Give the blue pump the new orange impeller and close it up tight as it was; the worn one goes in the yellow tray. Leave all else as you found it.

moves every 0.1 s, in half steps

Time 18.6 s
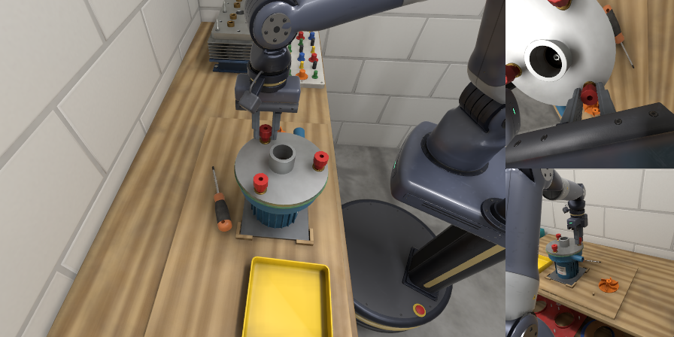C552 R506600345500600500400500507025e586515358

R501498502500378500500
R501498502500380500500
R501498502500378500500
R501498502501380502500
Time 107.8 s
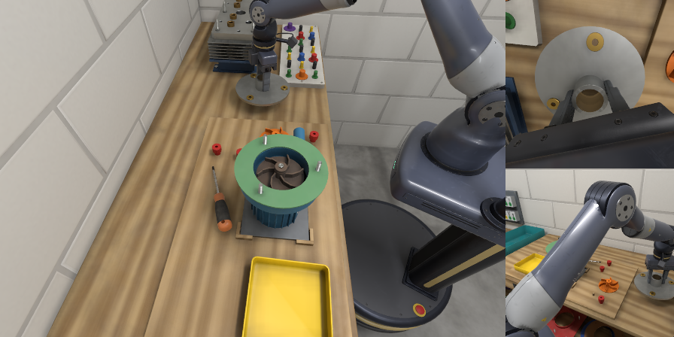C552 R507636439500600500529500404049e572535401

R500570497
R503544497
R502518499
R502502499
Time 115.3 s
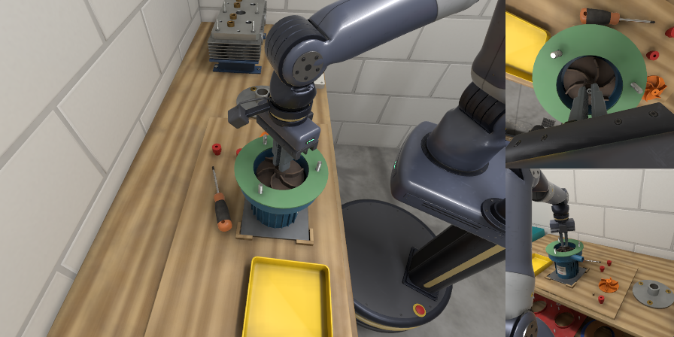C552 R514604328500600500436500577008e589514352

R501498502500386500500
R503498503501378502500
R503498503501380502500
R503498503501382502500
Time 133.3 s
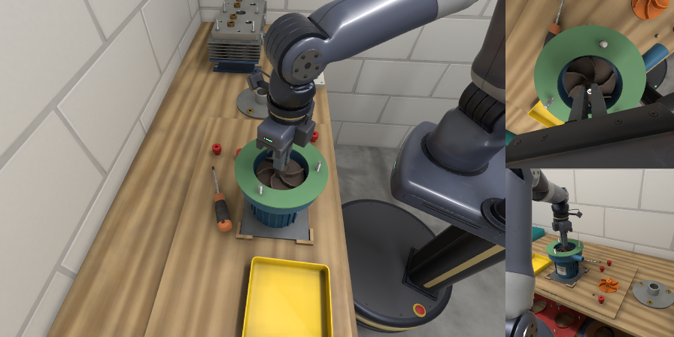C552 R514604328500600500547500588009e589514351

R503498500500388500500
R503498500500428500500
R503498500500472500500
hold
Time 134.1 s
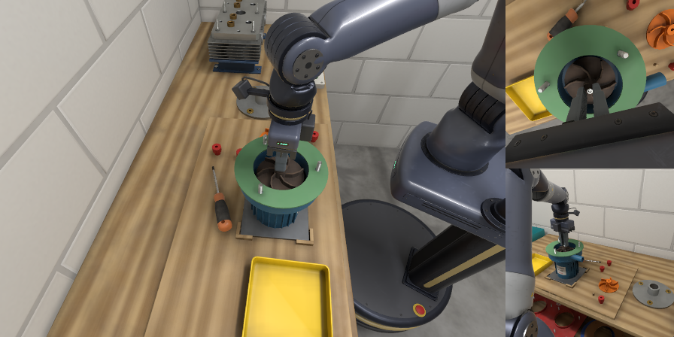C552 R514604328500600500530500595017e589513352

R503498500499620498500
R501500502499618498500
R501500502500618500500
R503498503500622500500
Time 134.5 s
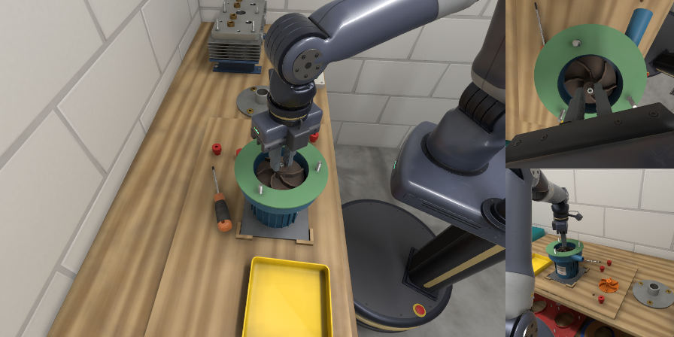C552 R514604328500600500593500536019e589513352

R503498500500622500500
R501498502498622501500
R501498502498620501500
R503498503499618498500
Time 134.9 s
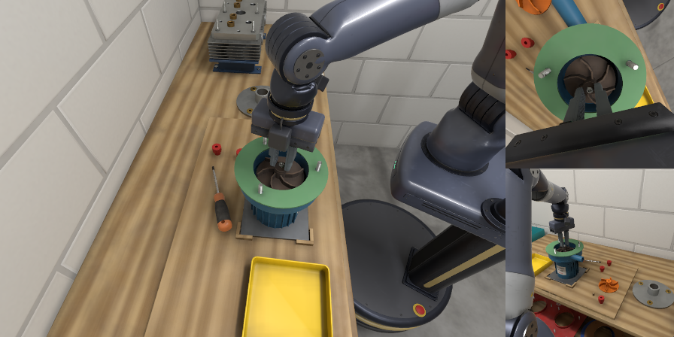C552 R514603328500600500586500450019e589513352

R503500500499620498500
R503500500500622500500
R501498502498620501500
R501498502498622501500
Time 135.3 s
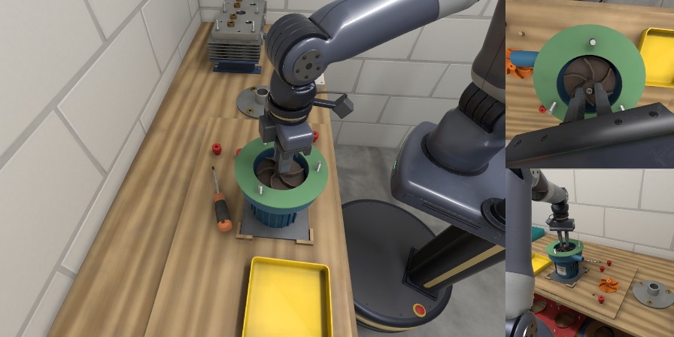C552 R514604328500600500515500401019e589513352

R501498502499622498500
R503498500499622498500
R501498502498620501500
R501498502498622501500
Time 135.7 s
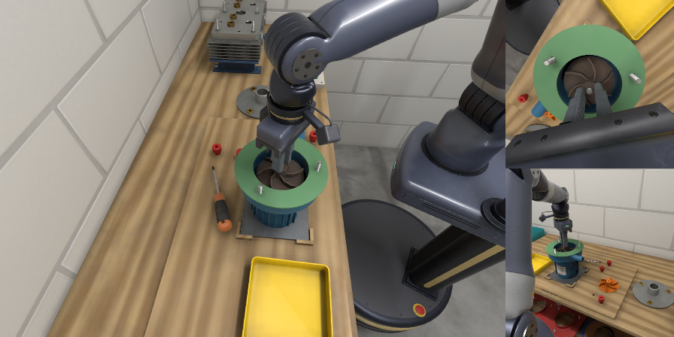C552 R514604328500600500440500420019e589513352

R503498500500620500500
R503500500500622500500
R501500502500620500500
R501498502497620500500
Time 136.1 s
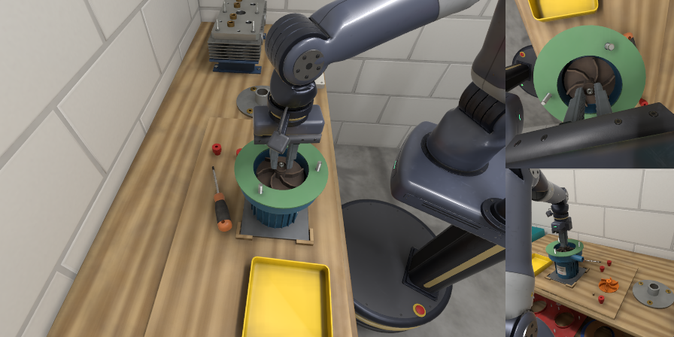C552 R514604328500600500400500507019e589514351

R501498502498604501481
R503498503500520500500
R503498500500430500500
R501498502500390500500
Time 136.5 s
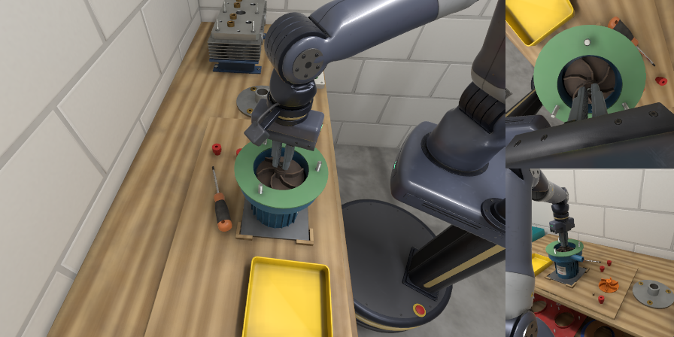C552 R514604328500600500407500536009e589513352

R501498502501380502500
R501498502501380502500
R501498502500380500500
R501498502500380500500
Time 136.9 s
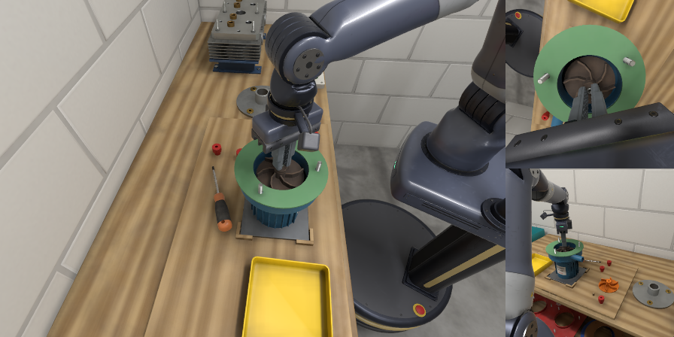C552 R514603328500600500420500440009e589513352

R501498502501380502500
R501498502501382502500
R500498500500382500500
R500498500500380500500
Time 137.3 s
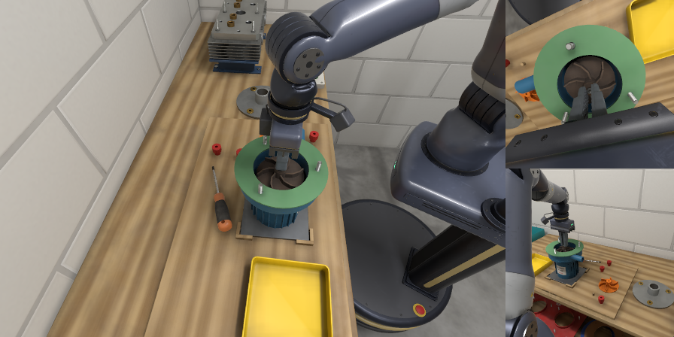C552 R514603328500600500496500400009e589513352

R500498500501380502500
R500498500501378502500
R500498500501378502500
R500498500501380502500
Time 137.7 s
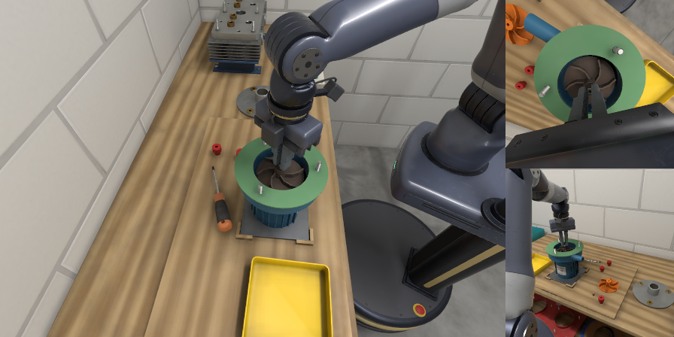C552 R514603328500600500575500434009e589513352

R500498500501378502500
R502498499500380500500
R502498499500380500500
R502498499498380501500
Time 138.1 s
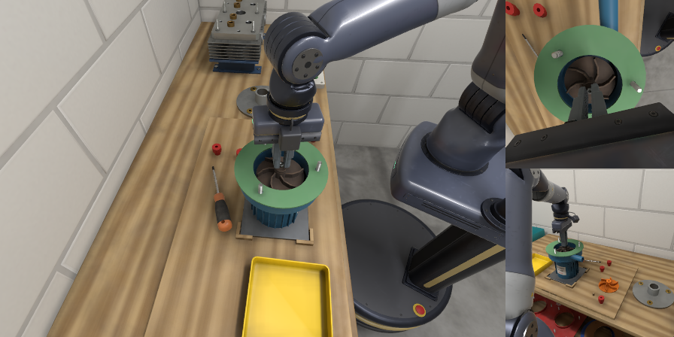C552 R514603329501600500598499519009e589514351

R502496499498380501500
R503496500500382500500
R503498500501382502500
R503498500500380500500
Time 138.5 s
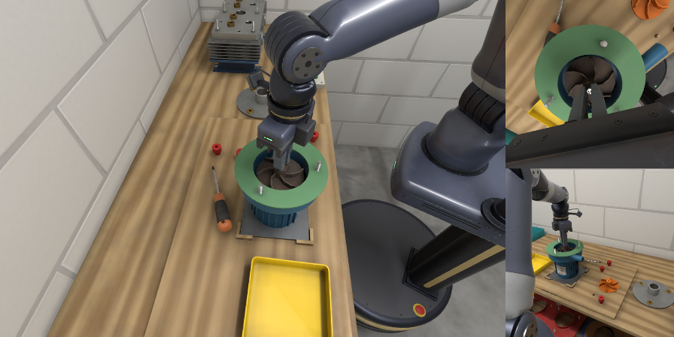C552 R514603328500600500547500588009e589513352

R503496500500388500500
R503498500500430500500
hold
hold
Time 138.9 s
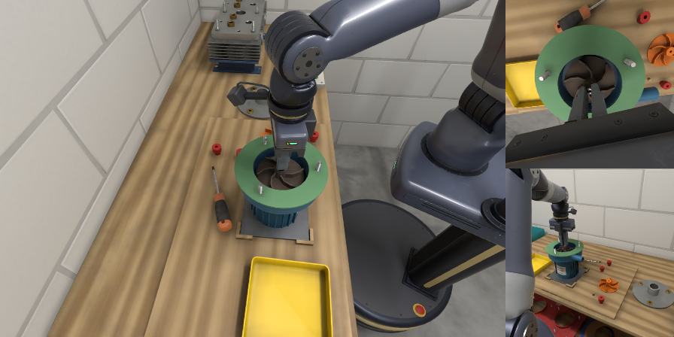C552 R514603328500600500495500600009e589513352

hold
hold
R503500500500500500525
hold
hold
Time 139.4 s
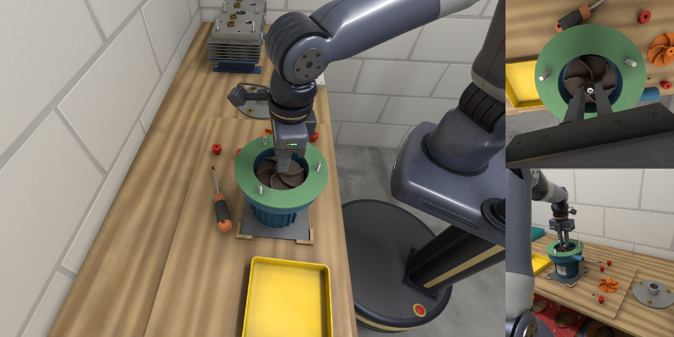C552 R514603328500600500495500600024e589513351

hold
hold
hold
hold
R501508502
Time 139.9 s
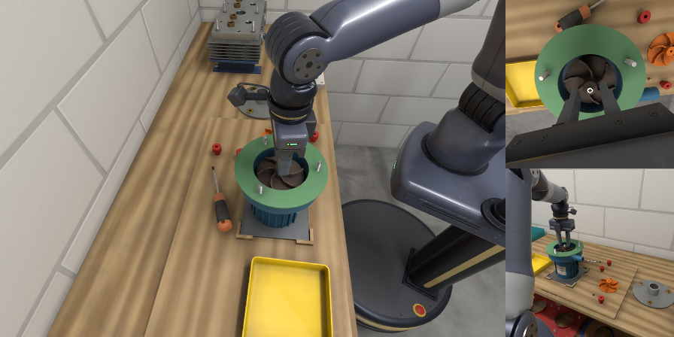C552 R514603328500600500495500600034e589513351

R501516502
R503518500
R503514500
R501508502
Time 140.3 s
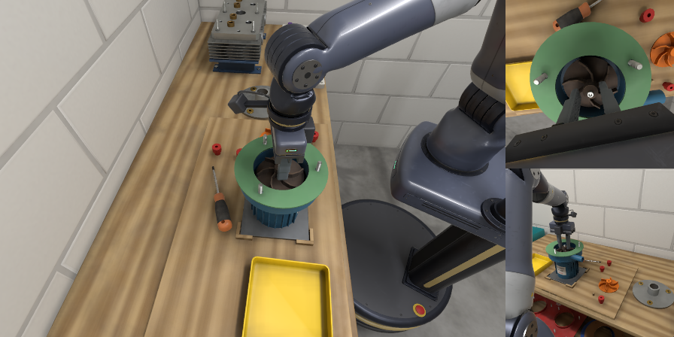C552 R514607328500600500495500600034e588514351

hold
hold
R503498500498500501466
hold
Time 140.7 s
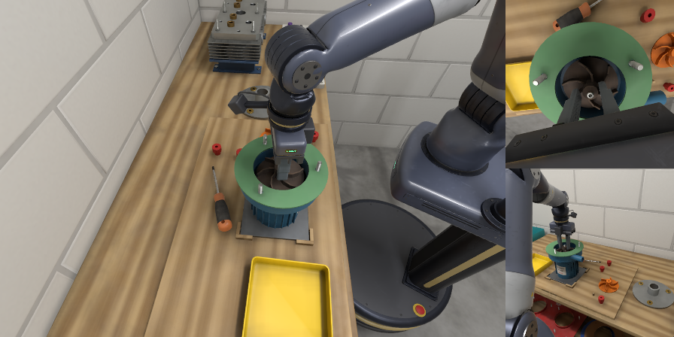C552 R514607328500600500495500600028e588514351

hold
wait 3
R501496502
R501492502
R501488502
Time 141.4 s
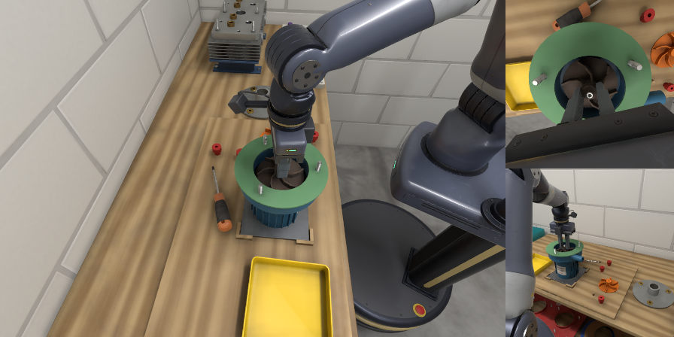C552 R514607328500600500495500600024e588514351

R501482502
R501480502
R503480500
R503484500
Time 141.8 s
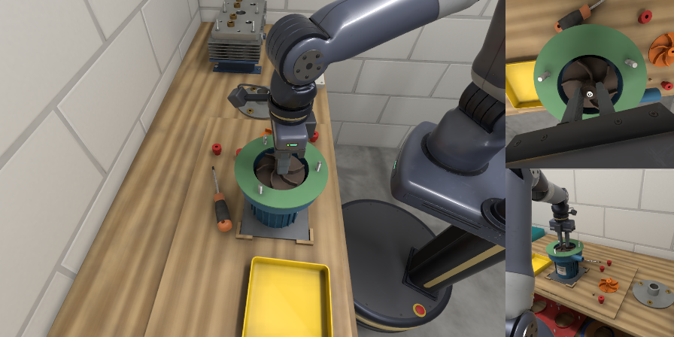C552 R514604328500600500495500600024e589513352

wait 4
R503500503
hold
R503500503
hold
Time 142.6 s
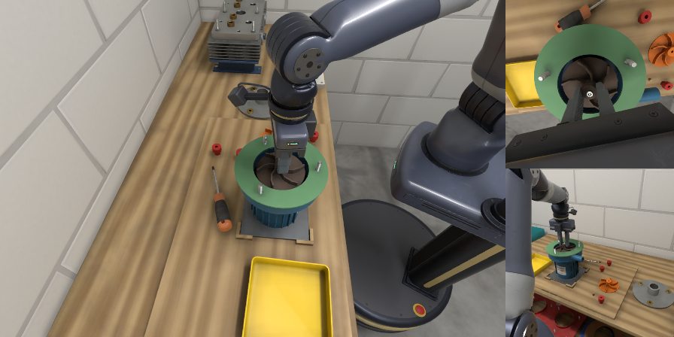C552 R514603328500600499495501600024e590513352

hold
R503478503
R502454499
R503432479500498500500
R507436455
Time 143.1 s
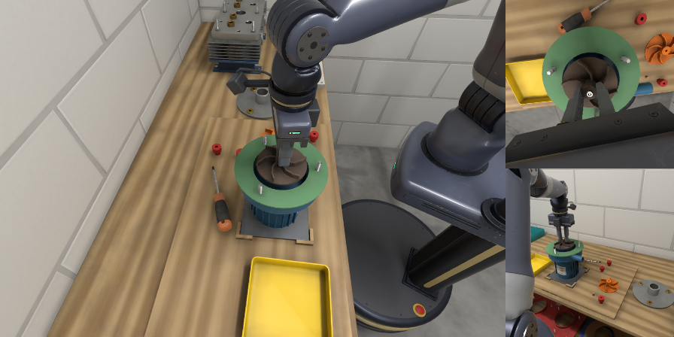C552 R514596327500600500495500600024e591512352

R506458427500496500500
R508486407
R508498397500498500500
R509498396500498500500
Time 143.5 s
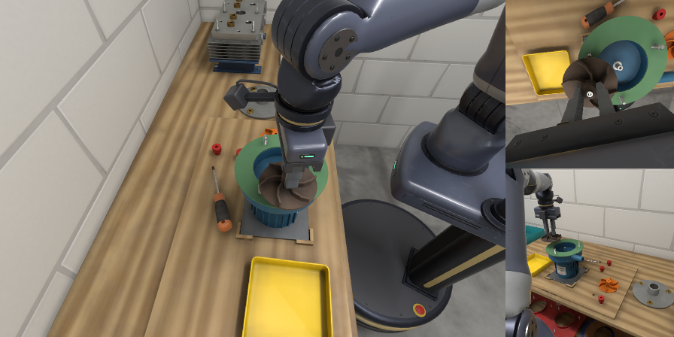C552 R515590308500600500493500600024e590515344

R509500396
R509502396497496500500
R509512399
R507530408500496500500
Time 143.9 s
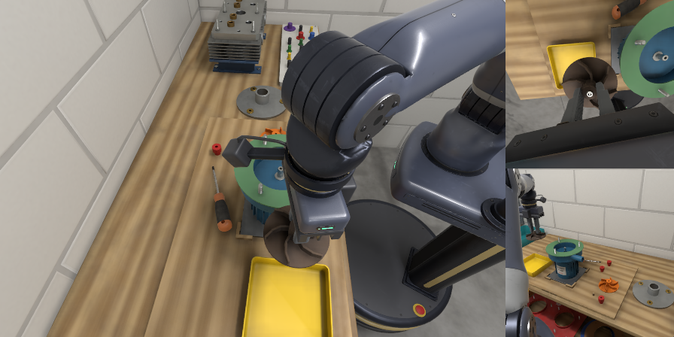C552 R516592285500600500490500600024e586521333

R505558428500496500500
R504582452
R504596476498498501500
R502600493498496501500
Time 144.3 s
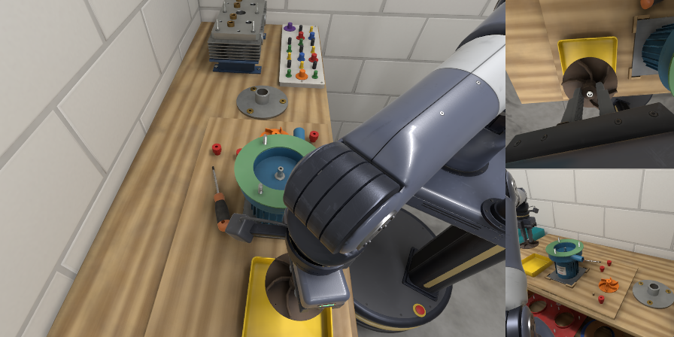C552 R517608274500600500488500599024e582529324

R500596500
R501588502500498500500
R501570502500498500500
R501546502
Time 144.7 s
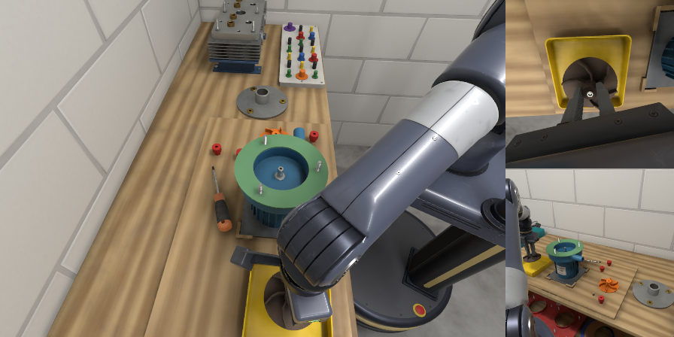C552 R517628273500600500486500599024e578534321

R501520502
hold
hold
hold
R501498502
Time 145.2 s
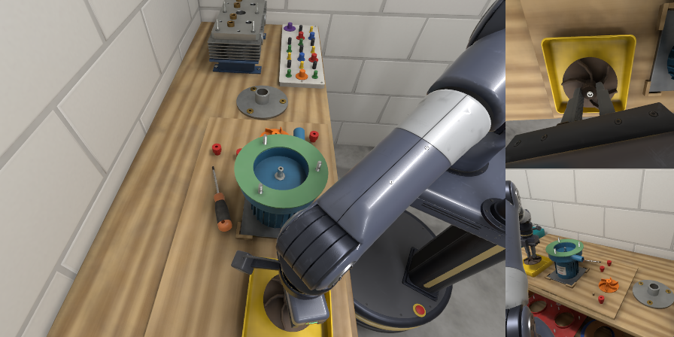C552 R517630274500600500486500599024e578535321

R501508502
R501526502
R500540503
R500540503
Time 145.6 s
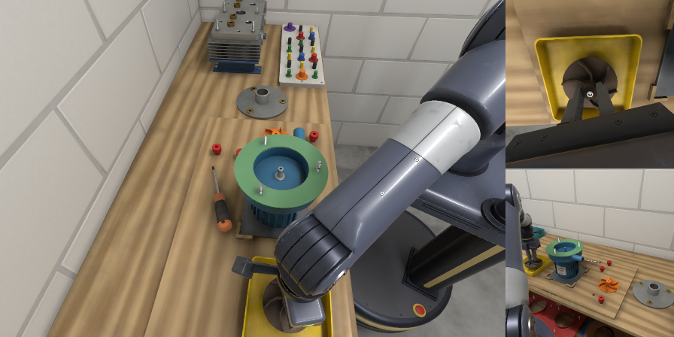C552 R517636274500600500486500599024e576538320

R501532502
R501522502
R501514502500500500510
hold
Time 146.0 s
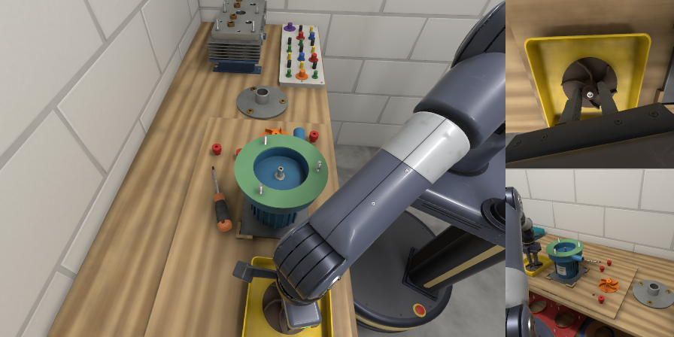C552 R517641274500600500486500599033e575540319

hold
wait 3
R501474502
R501446502498502501500
R503418503498506501500
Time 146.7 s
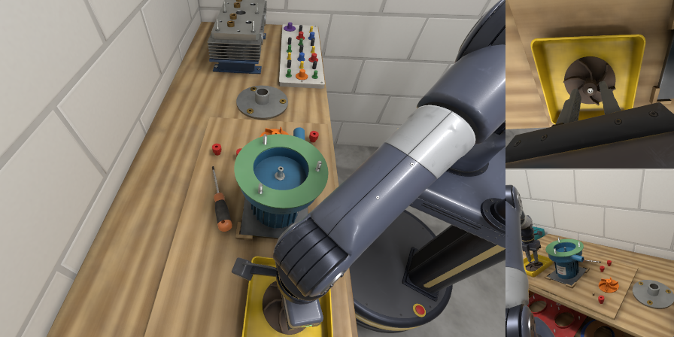C552 R517636274500600500487500599034e576538320

R503400503500510500500
R501388502500514500500
R503388503500514500500
R503388510500514500500
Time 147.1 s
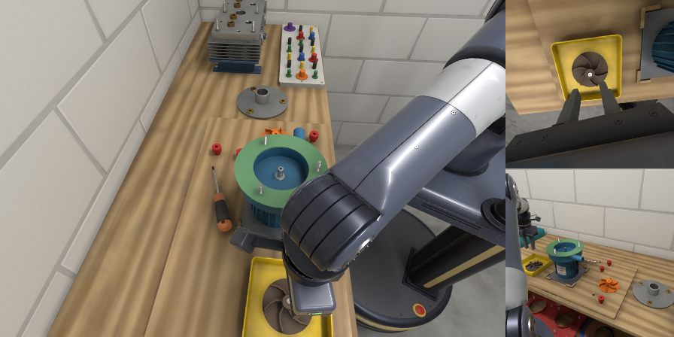C552 R517617274500600499494501600034e581530324

R504392523502516499500
R501406548502518499500
R499428574500518500500
R499450595500516500500
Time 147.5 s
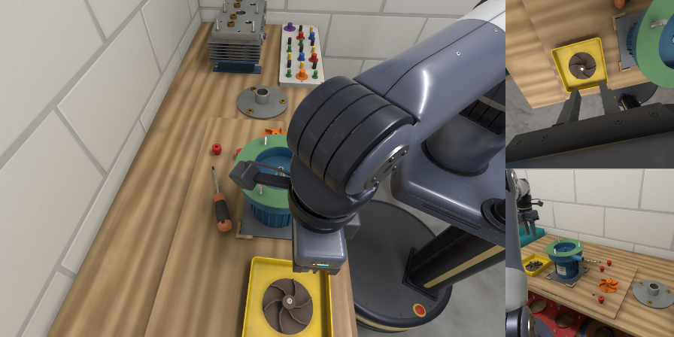C552 R517594283500600500508500600034e586522332

R500474607500514500500
R500490612500514500500
R498496613500514500500
R500500612502514499500
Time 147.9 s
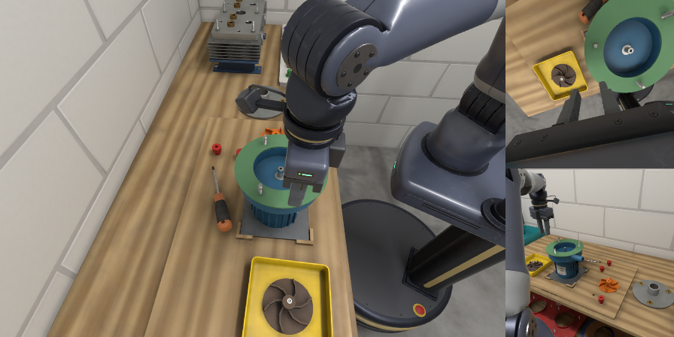C552 R517590304500600499518501598034e591514344

R500500609500514500500
R500500612500514500500
R500498615501514502500
R500498612503512500500
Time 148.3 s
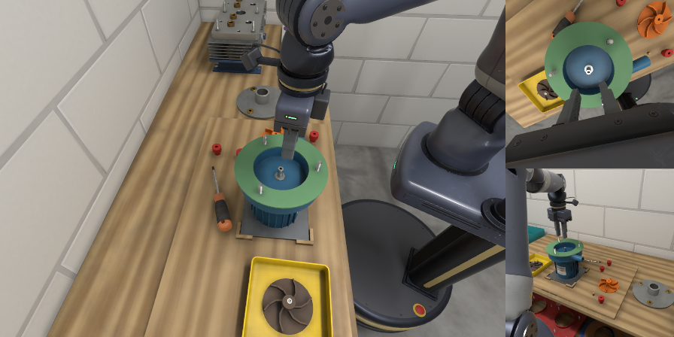C552 R516591331500600499529501596034e595510354

R500498612502512499500
R500500612500514500500
R500500612500514500500
R500500612501514502500
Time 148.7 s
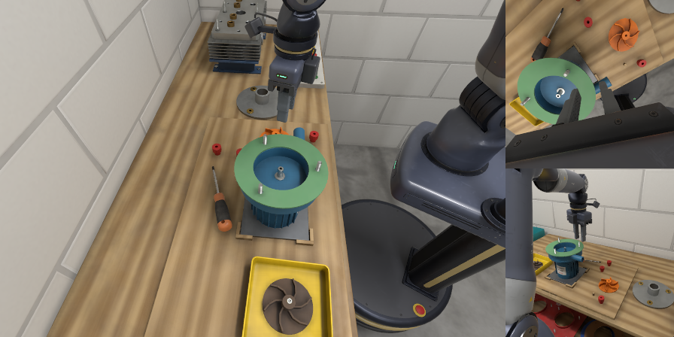C552 R516591355500600499539501592034e597508362

R500504609503514500500
R500518609502514499500
R499538602500516500500
R501562585501518502500
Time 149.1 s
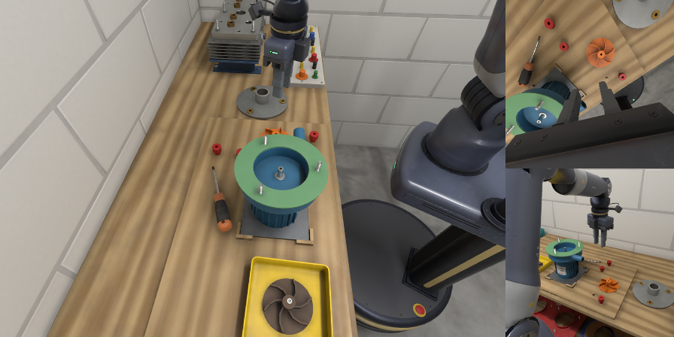C552 R516595378500600499548501587034e596509370

R501582567501518502500
R499598540500516500500
R500604518500514500500
R501602507501514502500
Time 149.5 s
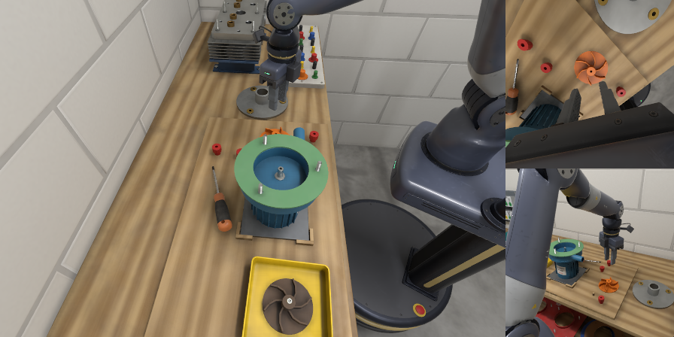C552 R516616388500600499559501581034e588514374

R503596503501512502500
R503574500500510500500
R502552499500506500500
R502524499
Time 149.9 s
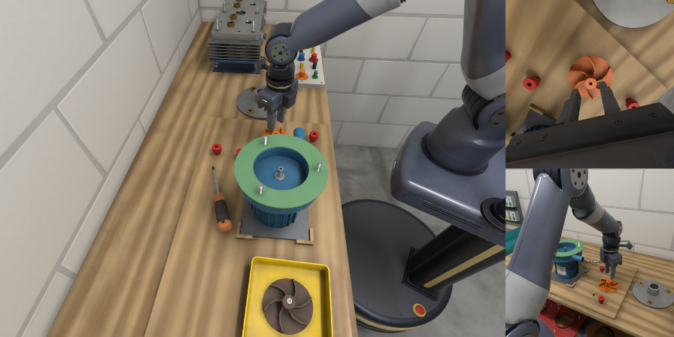C552 R516632388500600500565500576034e580519376

R503506500
hold
hold
hold
hold
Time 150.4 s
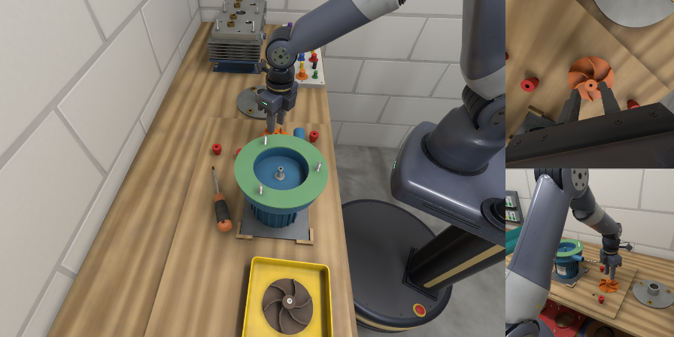C552 R516633388500600500565500576034e579520376

R504518499
R509536498
R507540499
R503534500
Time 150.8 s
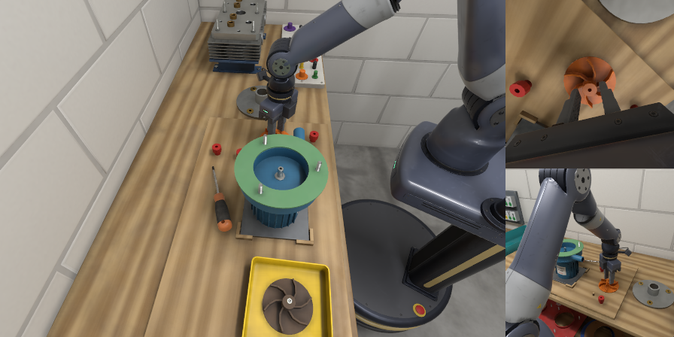C552 R517640387500600500565500576034e577522376

R503520500
hold
R503498500
R501498502500500500466
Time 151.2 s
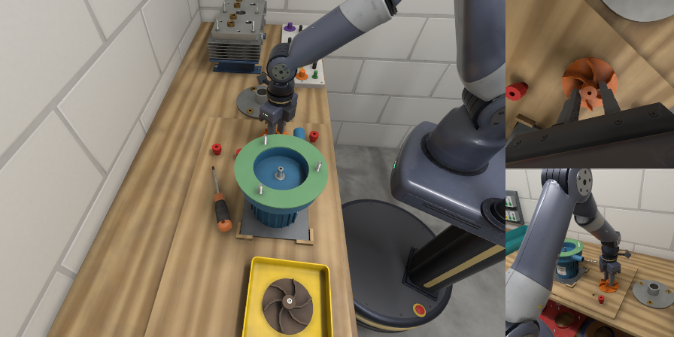C552 R517642387500600500565500576034e575523377

hold
hold
hold
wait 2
R503476500
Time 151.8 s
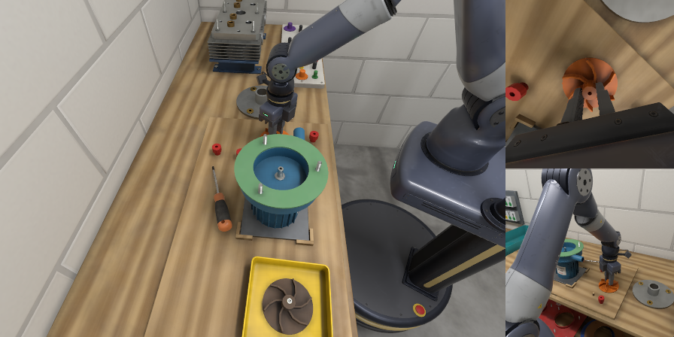C552 R517642388500600500565500576024e575523377

R503450500500498500500
R503424500501494502500
R503406500500490500500
R503398500500486500500
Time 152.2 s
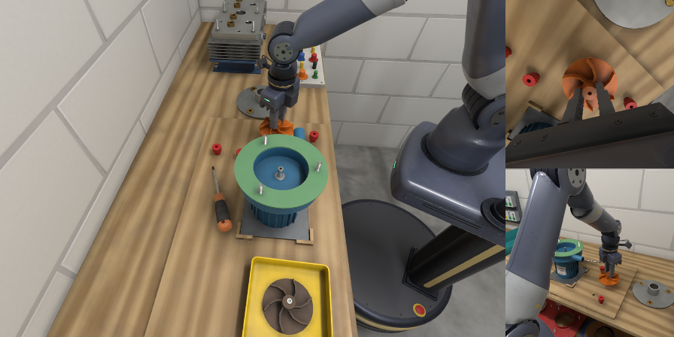C552 R517630388499600500562500578024e583517375

R503394500500486500500
R503394495500486500500
R503398487500486500500
R501404470500484500500
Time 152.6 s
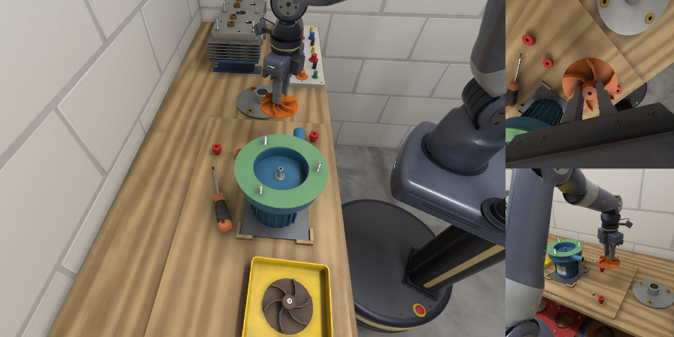C552 R517605386499600500553500585024e593511373

R500416450500482500500
R500438425499482498500
R498460410499482498500
R496478399500484500500
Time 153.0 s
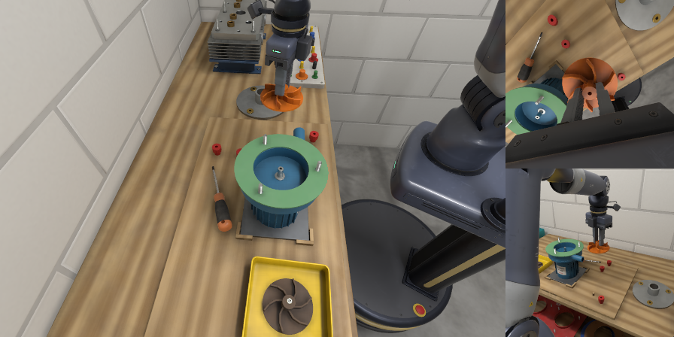C552 R516591371500600500541500591024e597508367

R498492398500486500500
R498498395500486500500
R496500396498486501500
R498500398498486501500
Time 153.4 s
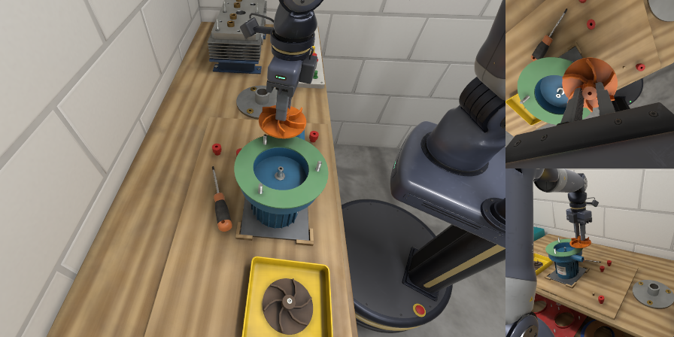C552 R515590349500600501531499595024e596509360

R499502402498486501500
R498516413500486500500
R498534432499488498500
R498542463497492500500
